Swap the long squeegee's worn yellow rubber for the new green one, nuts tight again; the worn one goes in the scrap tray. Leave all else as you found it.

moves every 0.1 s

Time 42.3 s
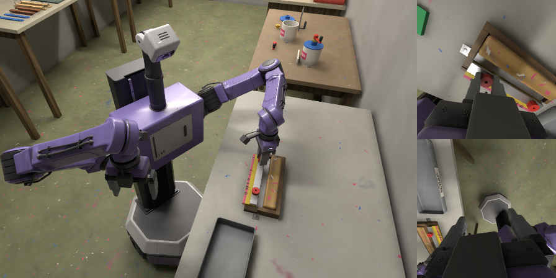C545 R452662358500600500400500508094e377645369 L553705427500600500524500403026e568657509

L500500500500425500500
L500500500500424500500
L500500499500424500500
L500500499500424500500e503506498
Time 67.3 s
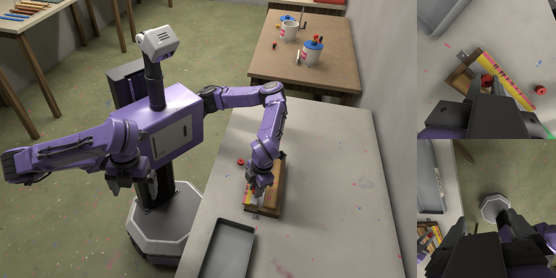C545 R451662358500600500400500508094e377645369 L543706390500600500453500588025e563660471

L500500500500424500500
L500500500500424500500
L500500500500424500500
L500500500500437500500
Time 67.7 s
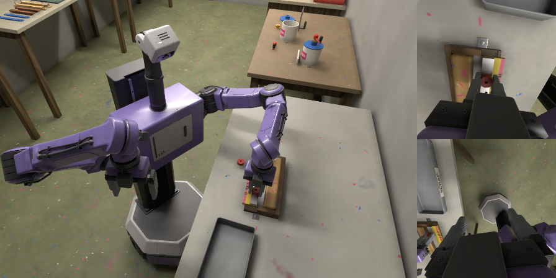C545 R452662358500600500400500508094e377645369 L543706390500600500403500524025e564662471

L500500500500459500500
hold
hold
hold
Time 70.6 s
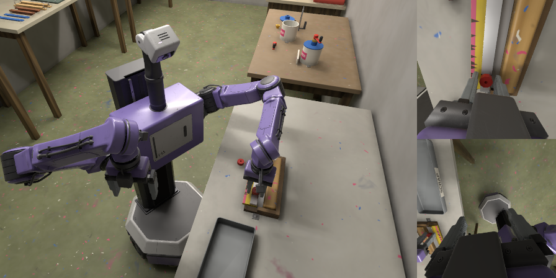C545 R452662358500600500400500508094e377645369 L543706390501600500590500456036e561654472

L500499500500576501500
L500499500500576500500
L500500500500576500500
L500500500500576500500
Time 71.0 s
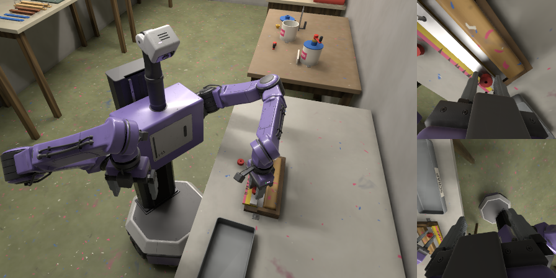C545 R452662358500600500400500508094e377645369 L543706390500600500526500404036e560653472

L500500500500576500500
L500499500500575500500
L500500501500572500500
L500500501500552500500
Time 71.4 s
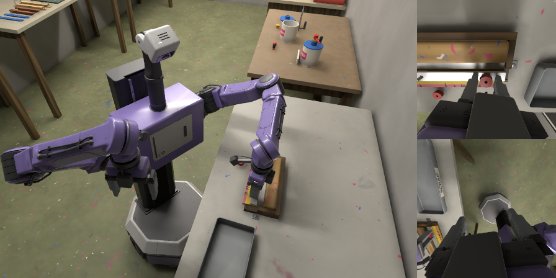C545 R452662358500600500400500508094e377645369 L543705390500600500448500415036e560652473

L500500500500530500500
L500500500
hold
hold
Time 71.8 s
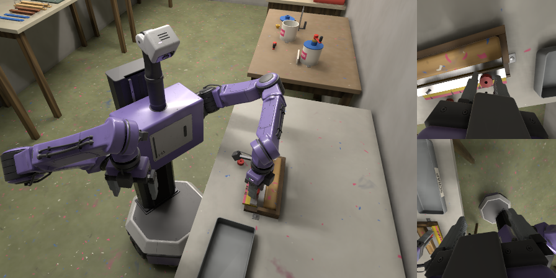C545 R452662358500600500400500508094e377645369 L543705390500600500434500425036e560652473

hold
L500500500500500500464
hold
hold
hold
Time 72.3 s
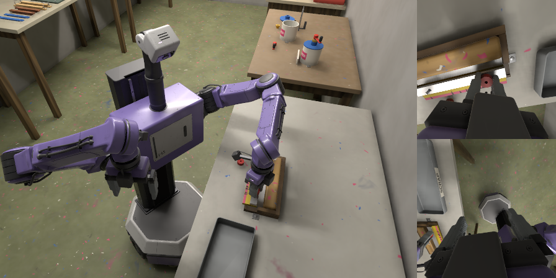C545 R452662358500600500400500508094e377645369 L543705390500600500434500425025e560652473

L500500500500487500500
L500500500500465500500e502504499
L500500500500444500500
L500500500500431500500
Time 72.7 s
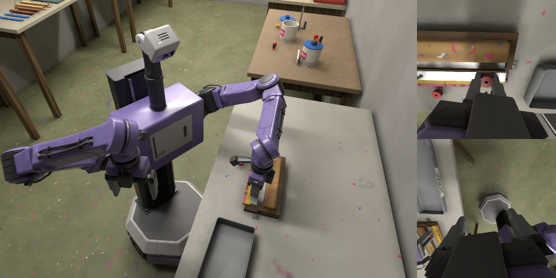C545 R452662358500600500400500508094e377645369 L543705390500600500467500406025e560653473

L500500500500426500500
L500500500500424500500
L500500500500424500500
L500500500500424500500
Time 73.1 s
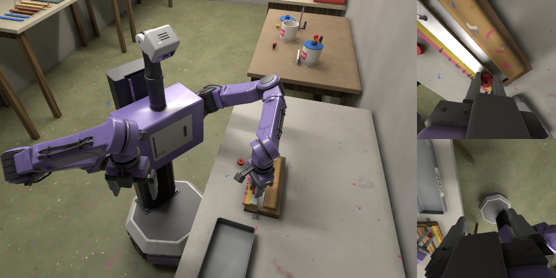C545 R452662358500600500400500508094e377645369 L543705391500600500547500412025e561653472

L500500500500424500500
L500500500500424500500
L500500500500424500500
L500500500500424500500
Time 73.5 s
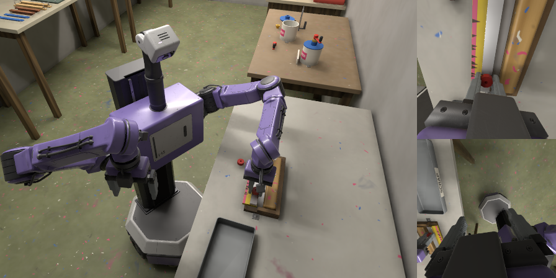C545 R452662358500600500400500508094e377645369 L543705391500600500597500476025e561654472

L500500500500424500500e503507498
L500500500500424500500
L500500500500425500500
L500500500500425500500
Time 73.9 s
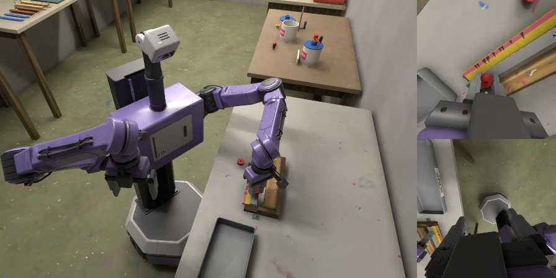C545 R452662358500600500400500508094e377645369 L543705391500600500583500556025e562656472

L500500500500424500500
L500500500500424500500
L500500500500424500500
L500500500500424500500
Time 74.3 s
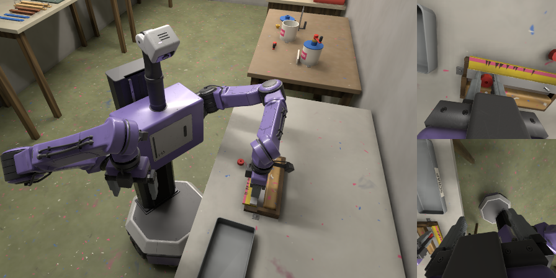C545 R452662358500600500400500508094e377645369 L543705391500600500514500599025e563658472

L500500500500424500500
L500500500500424500500
L500500500500424500500
L500500500500424500500
